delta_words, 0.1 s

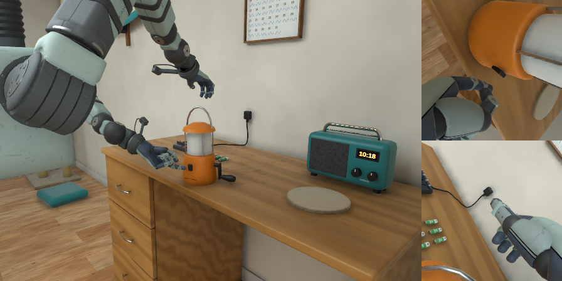R -37 93 986, 12 97 21, 46 -24 85, 0, tips 54 81 66, 19 69 90, 4 73 95, -11 69 91. L -100 241 881, 92 -18 -36, -25 -95 -18, 0, tips 28 -66 79, 24 -93 102, 5 -34 53, -8 -32 50. Camera 1114, 0 22 98, 100 0 0

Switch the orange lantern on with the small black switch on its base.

Rt500500500i500498498m500498499r500497498 Lt500500500i500500500m500500500r500500500
